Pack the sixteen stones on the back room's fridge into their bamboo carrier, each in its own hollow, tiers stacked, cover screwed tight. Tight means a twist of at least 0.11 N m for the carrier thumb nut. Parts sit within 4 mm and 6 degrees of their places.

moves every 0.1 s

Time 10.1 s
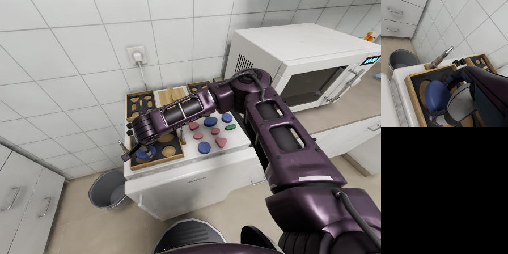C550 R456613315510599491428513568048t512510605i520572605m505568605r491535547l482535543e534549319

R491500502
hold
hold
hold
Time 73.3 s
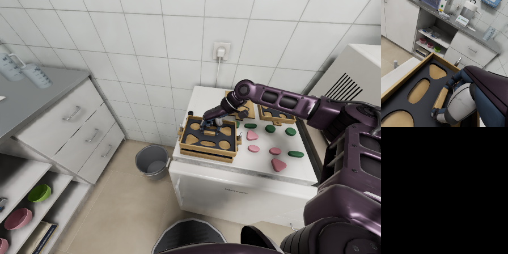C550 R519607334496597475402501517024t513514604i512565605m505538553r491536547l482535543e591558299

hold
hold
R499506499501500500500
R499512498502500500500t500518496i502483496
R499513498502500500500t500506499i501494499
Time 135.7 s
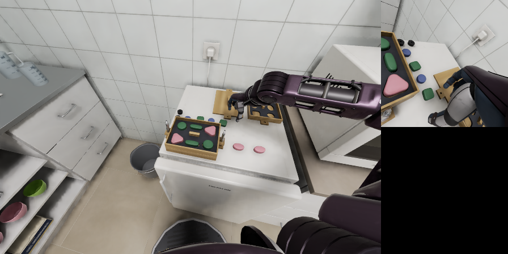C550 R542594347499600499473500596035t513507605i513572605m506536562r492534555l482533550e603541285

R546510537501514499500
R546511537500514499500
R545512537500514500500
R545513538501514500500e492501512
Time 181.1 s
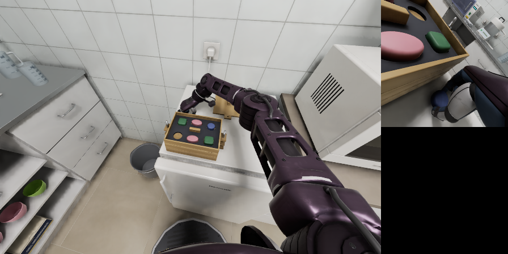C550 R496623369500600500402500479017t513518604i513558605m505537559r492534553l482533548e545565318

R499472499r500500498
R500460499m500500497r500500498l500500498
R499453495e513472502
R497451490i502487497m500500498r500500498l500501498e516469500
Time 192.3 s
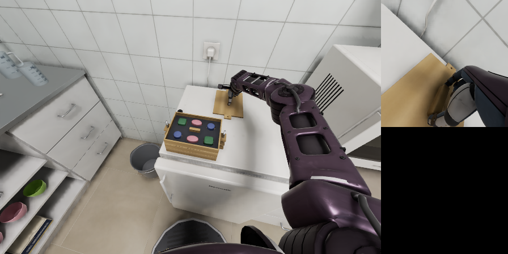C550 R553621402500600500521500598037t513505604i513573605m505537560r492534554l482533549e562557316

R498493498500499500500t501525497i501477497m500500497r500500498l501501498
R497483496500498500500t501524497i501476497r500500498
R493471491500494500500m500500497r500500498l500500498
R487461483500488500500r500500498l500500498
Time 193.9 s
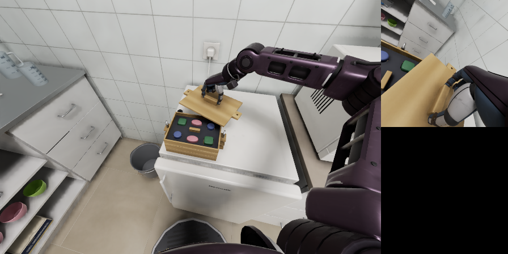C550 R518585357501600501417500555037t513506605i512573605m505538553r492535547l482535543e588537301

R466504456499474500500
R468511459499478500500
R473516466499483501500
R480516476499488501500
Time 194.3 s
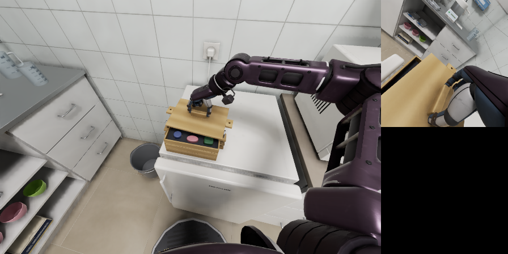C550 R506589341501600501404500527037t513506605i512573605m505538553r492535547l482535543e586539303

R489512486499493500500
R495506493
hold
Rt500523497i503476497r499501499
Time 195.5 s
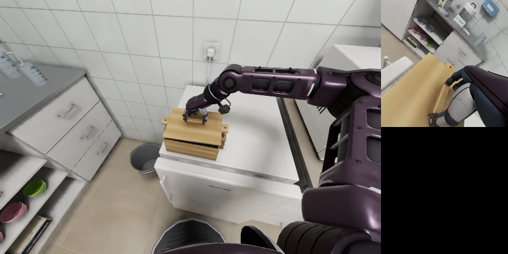C550 R504594337501600500402501521037t511506605i514573606m505538553r491536547l482535543e584541304

R499499499500500500500
hold
hold
hold
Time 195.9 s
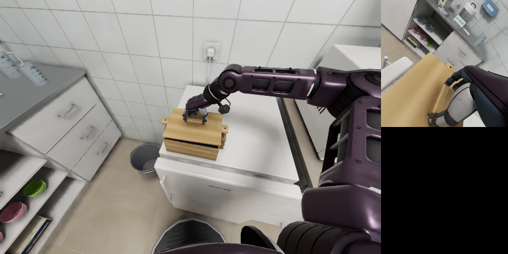C550 R504594337500600500402500521037t512506605i514573606m505538553r491536547l482535543e584541304

hold
hold
R499499499500500499500
R498500499500497499500
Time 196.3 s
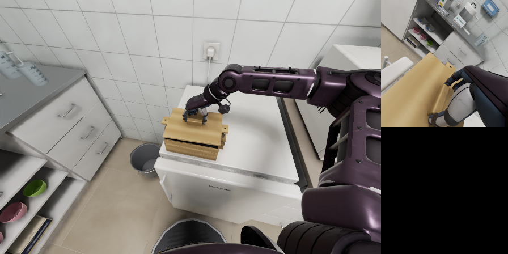C550 R504594337501600500402501520037t512506605i514573606m505538553r491536547l482535543e584541304

R498500499500495499500
R498500499500498500500t503524497i501476497
R498500500500504500500
R498500499500508500500
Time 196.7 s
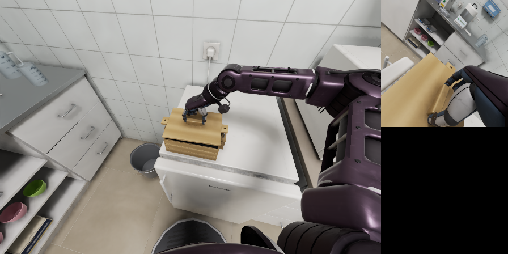C550 R503594338501600500402501520037t513506605i514573606m505538553r491536547l482535543e584542305

R498500498500508499500
R498501498500502499500
R499501498500496500500
R499501498500492500500
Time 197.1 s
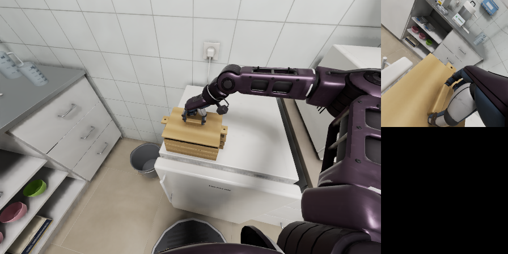C550 R503594337501600500402501521037t513506605i513573606m505538553r491536547l482535543e584541305

R500501499500493500500
R501501499500498499500
R501501500500504499500
R502501500500507499500
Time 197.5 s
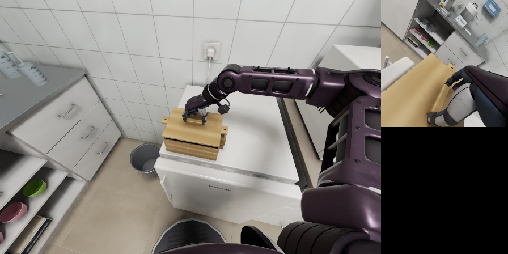C550 R503594337501600500402501521037t514506605i513573606m505538553r491536547l482535543e584542305

R502501500500507500500
R502501500500502500500
R501501500500496500500
R500499499500493500500e498498501
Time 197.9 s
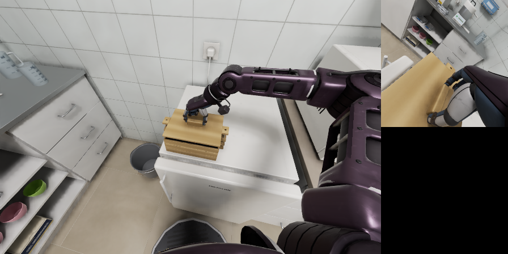C550 R504595337501600499402502521037t514506605i513573606m505538553r491536547l482535543e585542304

R499499498500493500500
R499499497500498500500
R499499497500504500500t499523497
R499498497500508500500
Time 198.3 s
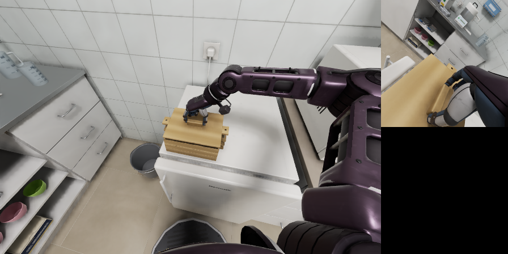C550 R504595337501600499402502521037t513506605i513573606m505538553r491536547l482535543e584541304

R498499498500507500500
R498499500500502500500
R498498500500496500500
R498498500
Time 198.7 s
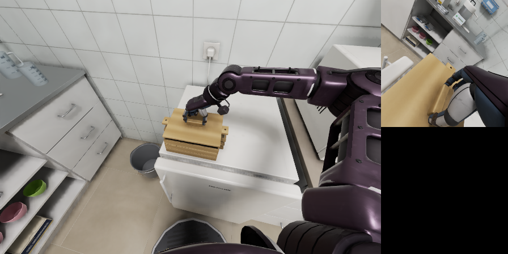C550 R504594337501600499403502523037t512506605i513573606m505538553r491536547l482535543e584541304

hold
hold
hold
hold
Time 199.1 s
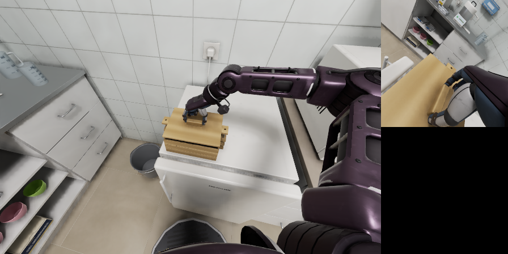C550 R503594337501600499402502521037t513506605i513573606m505538553r491536547l482535543e584541304

R499500498501502500500
R500500498501504500500
R501499498501501500500
R501498499500496500500
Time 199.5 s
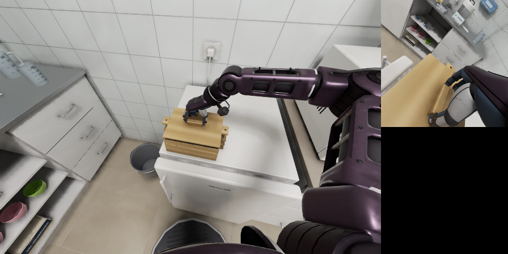C550 R504595337501600500403501523037t512506605i513573606m505538553r491536547l482535543e585541304

R500498499500493500500t503523497
R500499500500493500500
R500499500500498500500
R499499500500504500500
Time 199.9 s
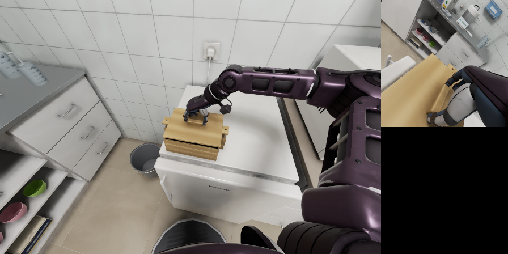C550 R504595337501600500401501517037t515506605i513573606m505538553r491536547l482535543e584542304

R499499499500507500500
R498499499500507500500
R498499499500502500500
R497499498500496500500
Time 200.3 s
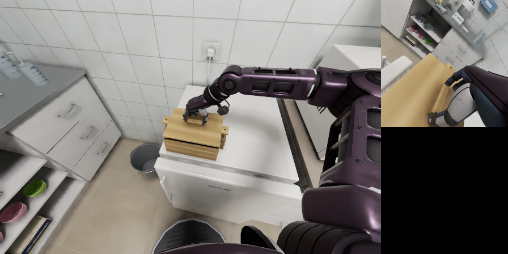C550 R504595337501600499403501524037t513506605i514573606m505538553r491536547l482535543e584541304

R497499498500492500500
R497499498500493500500
R497499498500498500500e498497501
R497499498501504500500t499524497
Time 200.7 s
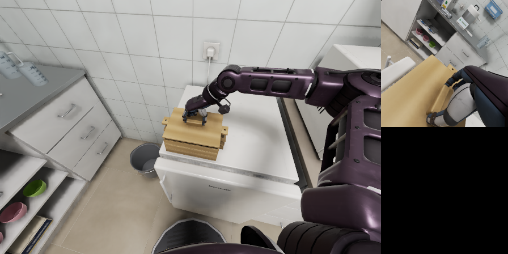C550 R503595337501600499402501518037t515505605i513572606m505538553r491536547l482535543e583542305

R497498499501507500500
R498499500500507500500
R498499501500502500500
R498499501500496500500
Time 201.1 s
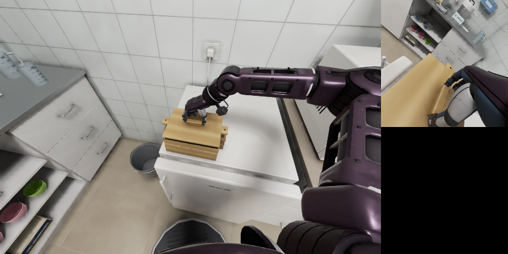C550 R503595337501600500403501523037t512505605i513571606m505538553r491536547l482535543e584540304

R499498500500493500500
R499498499500493500500
R500499498500498500500
R500499498500503500500
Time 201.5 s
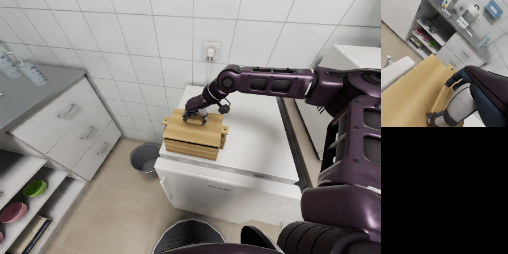C550 R503595337501600500401501517037t514505605i513571606m505538553r491536547l482535543e583541305

R500498498500504500500
hold
R499499498
hold
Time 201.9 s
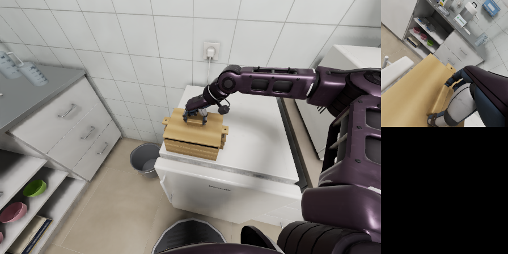C550 R503595337501600499402501520037t513505605i513572606m505538553r491536547l482535543e584541304

hold
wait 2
R500500499
hold
hold
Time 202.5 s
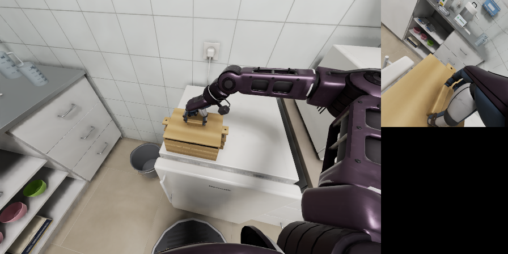C550 R504595337501600499402501520037t513505605i513572606m505538553r491536547l482535543e584541304

hold
hold
R499501499498500501500
R500502499497500501500
R500502500
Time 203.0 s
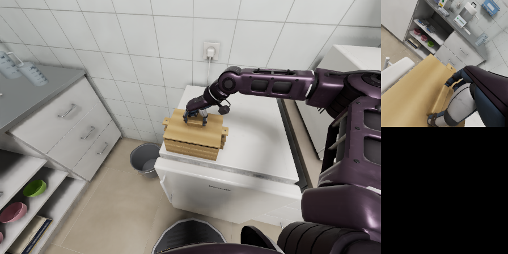C550 R504596337500600497402501520037t513505605i513572606m505538553r491536547l482535543e584542304

R499501500
hold
hold
hold
R499505498501500500500t500513499i501489499
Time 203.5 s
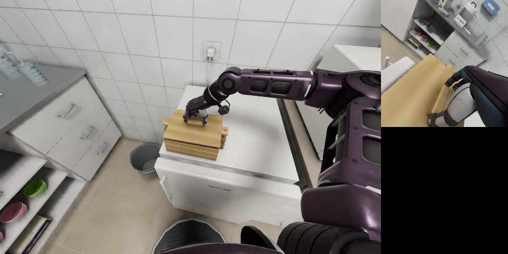C550 R504596337500600497402501520037t513505605i513572606m505538553r491536547l482535543e584542305

R499510498502500500500t501500500i500499500
R500508498t500498500i500502500
Rt500496500i500503500
hold
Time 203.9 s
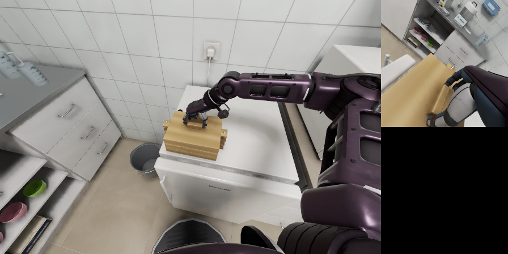C550 R504599337500600498402500520041t513502605i513575606m505538553r491536547l482535543e584544304

hold
R499500499m500500501r500500501l500500501
R499494499i500501500m500499504r500499503
R499485499m500498506r501497504l501498505e499490499
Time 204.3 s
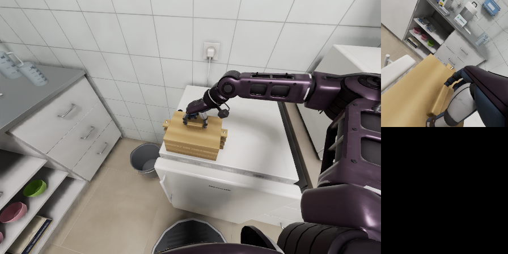C550 R504598337500600498402500520044t513500604i513576606m505537555r491535549l481535544e584543304

R496473503500499499500t500512500i500489500m500499508r500498508l501498506
R492464510500497499500
R485468521501496500500t500511500i500490500
R479484533501494500500t500501500i500499500
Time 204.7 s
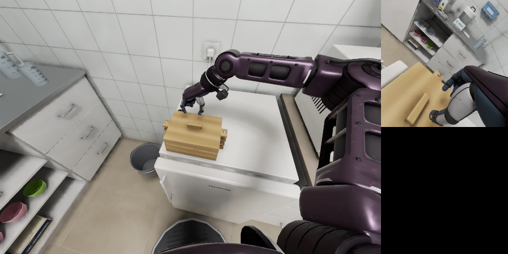C550 R500585343501600499401501516026t513512605i513565606m505537562r491534555l482533550e580538306

R474503539500493500500t500509499i500491498m500500499r500500499l500500499
R474518540500492500500t500502500i500499500m500500501r501500500l500500501
R476530537501492500500t499500500i500498500e457520520
R479536533502493500500t500499500i500503500m500500501r500500501l500500501
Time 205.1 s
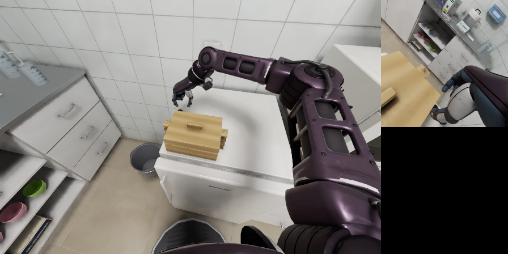C550 R490593359501600498400501505023t513514605i513562605m505537563r492534555l482533550e564543315

R481539529502493500500i500501500
R484541525502494500500t500501500
R487537519501495500500
R491530513
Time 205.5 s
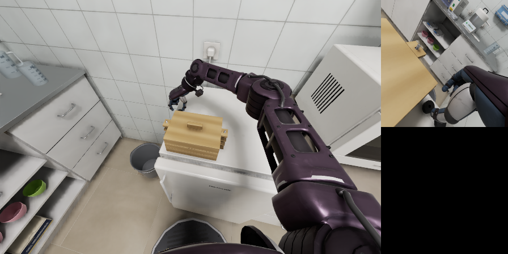C550 R485608368500600499400500497023t513515604i513563605m505537563r492534556l482533550e548555319

R495519507501499500500
hold
hold
R500500499501500500500
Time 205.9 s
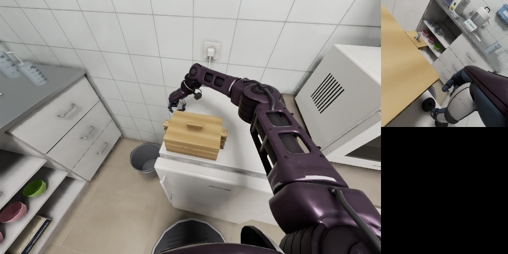C550 R484612370500600500400500497023t513515604i513563605m505537563r492534556l482533550e543558319

hold
hold
Rt500497501i500504501m500500503
Rt500490501i502510501m499501517
Rt500482500i504519500m499519535
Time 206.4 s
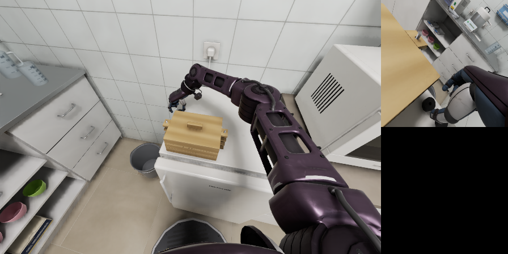C550 R484612370500600500400500497025t513513605i513566606m505536565r492534556l482533550e544558319

Rt500481499i505518499m500546538
Rt500484498i505515498m501545525
Rm501534508
Rt500496499i502504499m500516500
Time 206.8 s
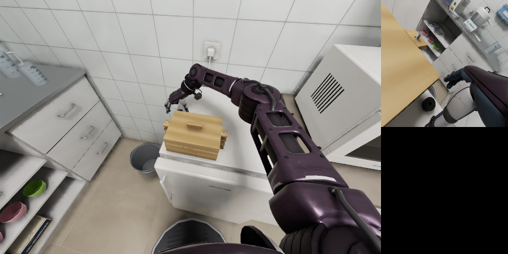C550 R484612370500600500400500497078t513492604i519587605m505578606r492534556l482533550e544558319

Rm500508499
Rt500504501i500495501m500495499
R499501499t500511501i500488501m500489499
R499503499t500513501i500487501m500489500
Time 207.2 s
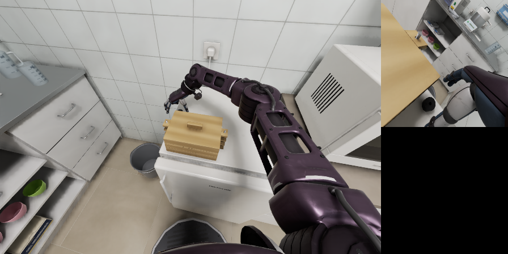C550 R484612370500600500400500497075t513495605i520583606m505582605r492534556l482533550e544559319

R499504499t500512500i500489500m500488500
R499504499t500510500i500490500m500488501
R499504499t500511500i500490500m500488500
R499504498t500503500i500500499m500499500
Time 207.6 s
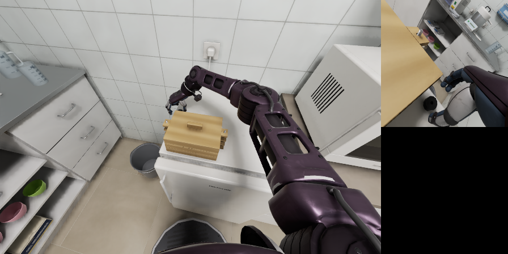C550 R484614370500600500400500497047t513509605i520569606m505568606r492534556l482533550e543560319

R499504498t500508499i500498499m500498499r500500498l500500499
R500504499t500503500i500496500m500497500r500500499
R500505499t500503500i500495500
R499505499t500502500i500499500m500499500
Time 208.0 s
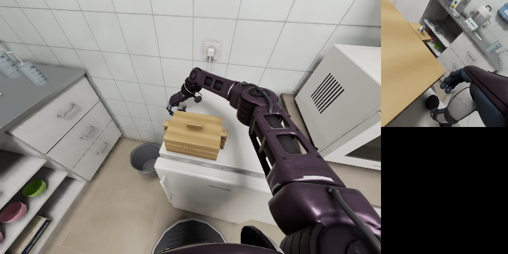C550 R484616370500600500400500497038t513514605i520565605m505565605r492533555l482533550e543561319

R499504499t500508499i500497500m500497499r500501499l501500499
R499504499t500501500i500499500m501500500r500500501l501500500
R499504499t500498500r500500501
R499504499m500501500l500500501
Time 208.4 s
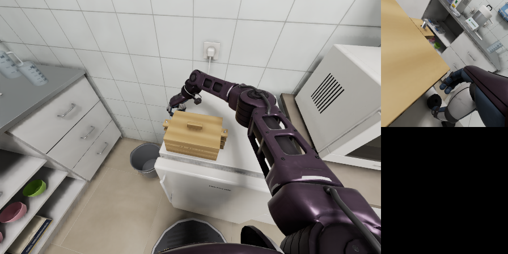C550 R484618370500600500400500497034t513517604i520563605m506564605r492534555l482533549e542562319

R500504499t500498500
R500504498
R499504498
R499504499
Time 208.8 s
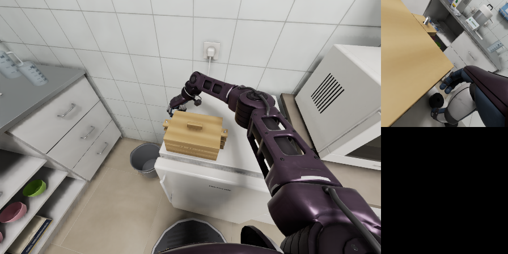C550 R484620370500600500400500497036t512515604i520564605m505564605r492534555l482533550e542563319

R499504499
R500504499
R500504499
R499504499t500505500i500496500m500496500
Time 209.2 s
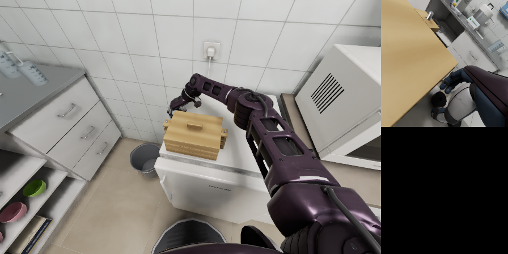C550 R484622370500600500400500497036t512515604i520564605m505564605r492534555l482533550e541565318

R499504499
R499503499i500496500m500496500
R499502499t500504500i500496500m500496500
Rt500504500i500496500m500496500
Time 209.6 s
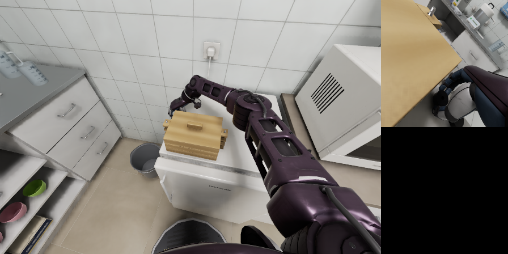C550 R484623370500600500400500497028t513520604i520559605m505560605r492534555l482533550e541565318

Rt500504500i500496500m500496500
Rt500499500i501500500m500496500
Rt500503499i500499500m500499500
Rt501508498i499497499m500498499r500500499l500500499
Rt501512497i499495499m500497498r500500497l500500498
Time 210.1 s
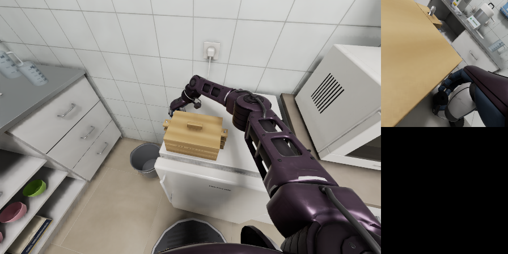C550 R484623370500600500400500497023t513521604i520557605m505557605r492534555l482533550e541566318

Rt501508498i500496499m500497499l501500498
Rt500508498i500496499m500496499l501500498
R498494499r500500498l501500498
R496484499500499500500i499495499r500500498e499488502
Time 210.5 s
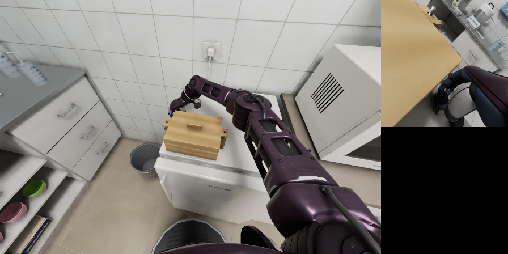C550 R484623370500600500400500497022t513523604i520557605m505557605r492534552l483533547e541565318

R490473498500496500500t501508498r500500498l500500498
R482463495500493500500t501509498r500500498l500500498
R476458490500490500500m500495498r500500498
R475457483500487500500r500500498l500501498
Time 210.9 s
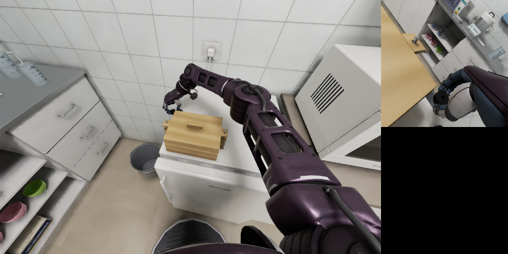C550 R478610368500600500401500488022t513523604i520557605m505557605r492533550l482533545e537558319

R478461474500485500500r500501498
R484466465500485500500t501510498
R492474458500485500500t501511497i499494498l500501499
R503485455500487500500r499501499
